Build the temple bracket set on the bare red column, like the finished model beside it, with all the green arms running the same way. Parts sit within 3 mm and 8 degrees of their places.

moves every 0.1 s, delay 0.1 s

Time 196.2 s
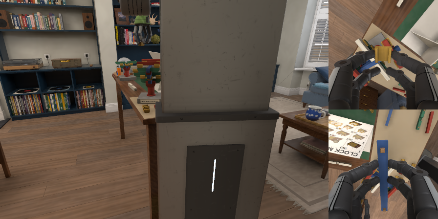C519 R507478562500600500562500421013t518486646i518515646m482515646r482486646e533432493 L455498553500600500554500584026t518521647i518479647m482487644r482514645e460450475

Lt500497499i500504499m500497501r500503500 B500548564
Li500504499m500497501r500503501 B500541556
Lt500498499 B500533545
Lt500497499m500499500r500501500 B500523531
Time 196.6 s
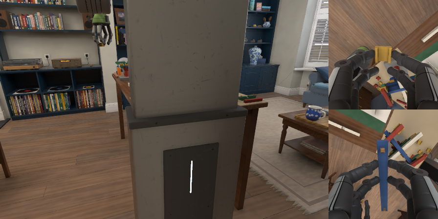C519 R457478553500600500575500434013t518486646i518515646m482515646r482486646e498432490 L408498535501600500538500593027t518521647i518478647m482483646r482517646e429450460

L505498499500500501500t500496499i500505499m500501500r500499500 B500512516
Lt500495499i500506498m500503499r500497499 B500504503
Lt500494499i500508498m500504499r500496499 B501504493
Lm500503499r500497499 B502509486
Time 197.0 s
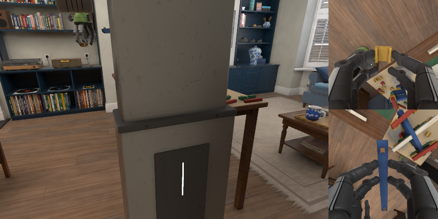C519 R446478549500600500578500437013t518486646i518515646m482515646r482486646e493432489 L398498529500600500534500594027t518521647i518478647m482484645r482516646e425450458

Lt500496499i500506498m500501500r500499500 B502515479
Lt500497499i500505499m500498501r500502501 B503521474
Li500504499m500497501r500503501 B504526468
Lt500498499 B505530462
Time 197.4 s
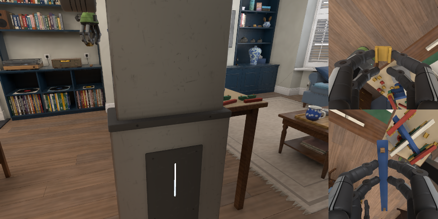C519 R452478552499600500574500432013t518486646i518515646m482515646r482486646e492432488 L402498535499600500540500592027t518521647i518478647m482485645r482515646e421450462

Lm500498500r500502500 B506534455
Li500503499m500498500r500502500 B507538450
B508541444
B509544440
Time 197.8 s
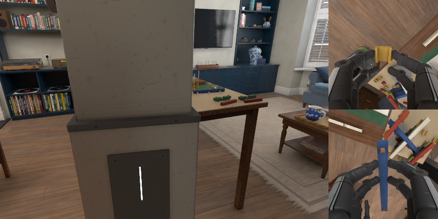C519 R458478555500600500563500423013t518486646i518515646m482515646r482486646e490432486 L406498545500600500553500585027t518521647i518478647m482483646r482518646e417450471

Lt500496499i500506499m500502500r500498500 B510548436
Lt500495498i500508498m500504499r500496499 B510552432
Lt500494498m500505499r500495499 B511555428
R499499497 Lt500495498m500503499r500497499 B512557425
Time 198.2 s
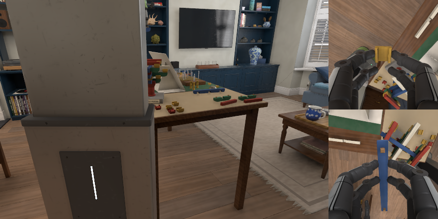C519 R471478558500600500547500412013t518486646i518515646m482515646r482486646e488432484 L418498558500600500568500573027t518521647i518478647m482484645r482516646e413450484

Lt500496499i500506498m500500501r500501500 B512558422
Lt500497499i500505498m500498500 B513560420
Li500504499m500497501r500503501 B513561418
Lt500498500 B513561418
